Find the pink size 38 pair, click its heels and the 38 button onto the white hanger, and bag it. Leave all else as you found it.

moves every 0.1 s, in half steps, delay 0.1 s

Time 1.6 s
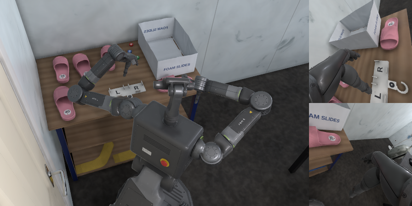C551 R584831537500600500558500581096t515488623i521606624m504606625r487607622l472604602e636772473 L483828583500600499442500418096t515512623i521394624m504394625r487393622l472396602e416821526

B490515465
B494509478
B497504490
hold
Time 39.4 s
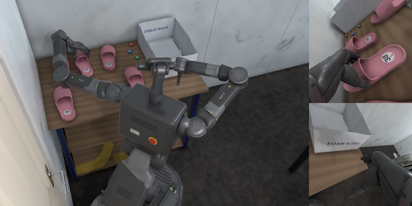C551 R558831572500600500546500589096t515488623i521606624m504606625r487607622l472604602e618772516 L397845625500600500412500453074t516496626i521408627m504407626r488408622l473408608e393812544

L501422498i500509500r500504500l500499500
L501440498i500509500m501506500r500505500
L501466498m501506499l500501500
L501484498t499484499i500508500m500506499r500505500
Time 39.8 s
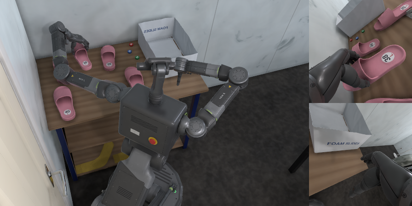C551 R558831572500600500546500589096t515488623i521606624m504606625r487607622l472604602e618772516 L397835625500600500412500453071t515495626i521410626m504409626r488410622l473408608e394809547

Li500508500r500505500
Lt499484499i500508500m500506500l500501501
Lt500483499i500509500m500507500r500505500l500502501
Li500509500l500503501 B501496503
Lt500483499i500509500r500505500 B505486513
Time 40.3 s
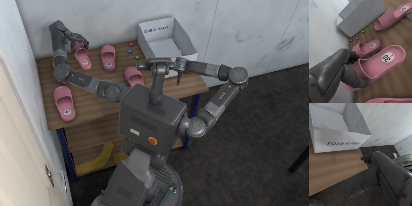C551 R558831572500600500546500589096t515488623i521606624m504606625r487607622l472604602e618772516 L397835625500600500412500453067t515493625i521412626m504411625r488412622l473411609e394809547

Lt499482498i500510499m500507499l500502500 B511471528
L507492496501500502500r500505500 B517457541
L512490497t499482498m501507499l500502500 B520449547
Lt500480498i500511500m501508500r500505500l500503500 B521446549
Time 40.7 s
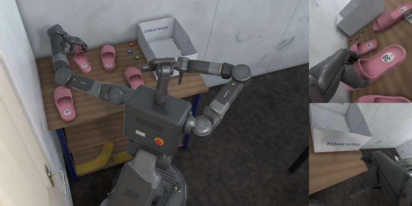C551 R563831574500600500539500592096t515488623i521606624m504606625r487607622l472604602e631772525 L398835614500600500416500446064t515492625i521414625m504413625r488413622l473413609e404809533

Lt500480498i500511500m500509500l500504500 B520451546
B515461537
B510476524
Lt500480497i500510499r500505499
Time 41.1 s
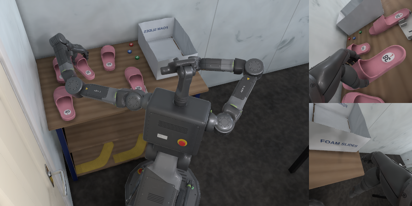C551 R571831578500600500527500596096t515488623i521606624m504606625r487607622l472604602e641772536 L403835598499600500423499436061t515491625i521416626m504415626r487415622l473417609e416809520

hold
hold
hold
Lt500481498r500505500
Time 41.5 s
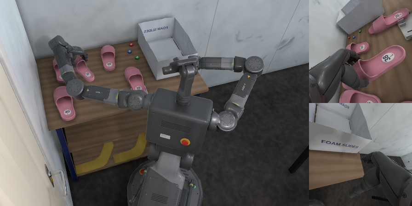C551 R569831579501600500526500596096t515488623i521606624m504606625r487607622l472604602e641772537 L401836597500600500424500436058t515490624i521417625m504416626r487416621l473417609e416809519

hold
hold
hold
hold
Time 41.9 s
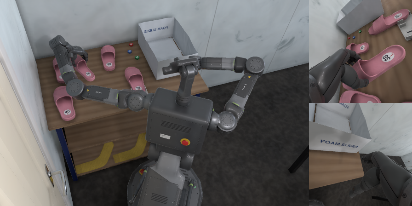C551 R571831579500600500527500596096t515488623i521606624m504606625r487607622l472604602e641772537 L402835597500600500423500436057t515489624i521417625m504416626r487417622l473417609e416809519

Lt499478497i500512499m501510499r501505500l500504500
hold
L507496496
L521500494500504500500
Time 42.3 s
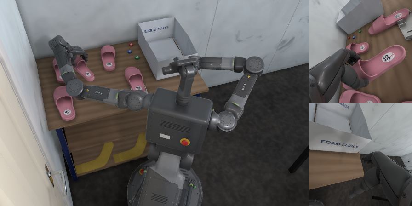C551 R571831579500600500527500596096t515488623i521606624m504606625r487607622l472604602e641772537 L402835597500600500423500436056t515489624i521419625m504418626r488418622l473421609e416809519

L542502493500508500500
L570508489500514500500
L593512485499518498500
L609514481499522498500
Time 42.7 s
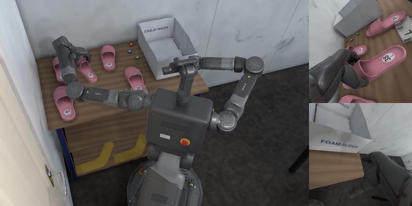C551 R570831579500600500527500596096t515488623i521606624m504606625r487607622l472604602e641772537 L412837595499600500419499441055t515489624i521419625m504419626r488418622l473421609e416814516

L613514482501522496500t500477497m500507499r500505499l500501500
L618516483500524494500e500514484
L618518483498524494500
L618518483498524494500
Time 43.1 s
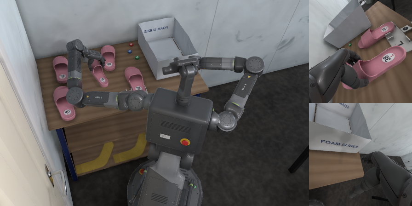C551 R571831579500600500527500596096t515488623i521606624m504606625r487607622l472604602e641772537 L436841592502600499410501456055t515489624i521419625m504419626r488419622l473422609e416817512

L612520484499522496500
L591530486499518496500
L568538490499514498500
L540542493
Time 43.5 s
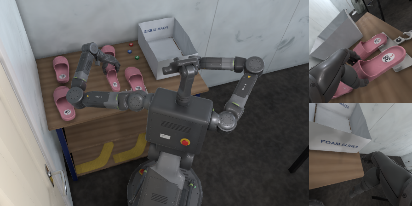C551 R571831579500600500527500596096t515488623i521606624m504606625r487607622l472604602e641772537 L453846589503600498406502467054t515488624i521419625m504419626r488419622l473422609e416818513

L520536497502504499500
L505520497
Lt501472496i500511499r500503500
Li500512499m500509498r500502500
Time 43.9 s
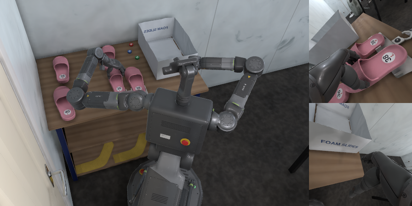C551 R570831579500600500527500596096t515488623i521606624m504606625r487607622l472604602e641772537 L457853589503600498405503470068t515498624i521415625m504415626r488416621l473422609e416819512

hold
Lt498467497r501502500
L502498499
L504502499502500501500
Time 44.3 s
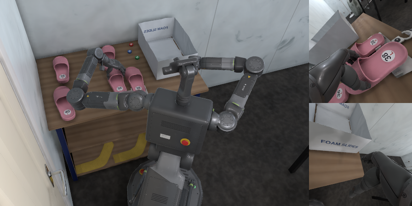C551 R571831579500600500527500596096t515488623i521606624m504606625r487607622l472604602e641772537 L457853589503600499405503470076t517501624i521410625m504410626r487412622l473422609e416819512

L504508501505502503500t497466497i500519499m500515498r501503500e499498496
L506516500505502503500e498498494
L504522501505502503500e498498494
L504524499
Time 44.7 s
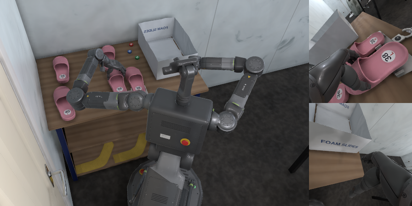C551 R571831579500600500527500596096t515488623i521606624m504606625r487607622l472604602e641772537 L458856590502600501404502471078t516502624i521410625m504409626r487411621l473422609e416819511

L501522498
L501516498
L501508498t497464497r501503500
hold
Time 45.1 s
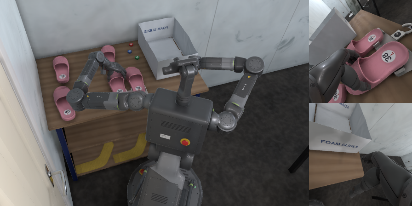C551 R571831579500600500527500596096t515488623i521606624m504606625r487607622l472604602e641772537 L458860590501600502404502471080t516503624i521409625m504408626r487410621l473422609e416819511

hold
Lt497466498i499518500m500515498r501504501
Lt499485501i500508501m500507500r500502500
Lt501500500i500501500m500501500r500501500
Lt501501500i500501500m500501500r500499500l500499500
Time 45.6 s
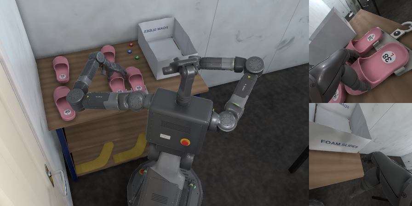C551 R571831579500600500527500596096t515488623i521606624m504606625r487607622l472604602e641772537 L458860590501600502404502471084t516505624i521406625m504406626r487408621l473422609e416819510

Lt500501500i500499500m500499500l500498500
Li500499500m500499500r500498500l500496500
Lt500501500i500497500m500497500r500496500l500495500
Lt499505499i500489499m500491499r500487500l500489499
Lt499506499i500488499m500489500r500487500l500484496
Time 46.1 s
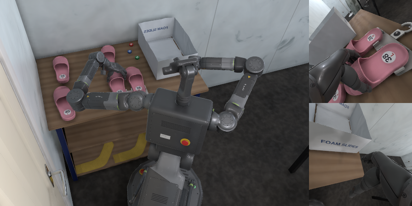C551 R570831579500600500527500596096t515488623i521606624m504606625r487607622l472604602e641772537 L458860590501600502404502471093t516510623i521401625m504401626r487402621l472415609e416819511

L502498499t499504499i500493499m500492499r500491500l500483494
Lt500501500
Lt500498501
Ll500498499
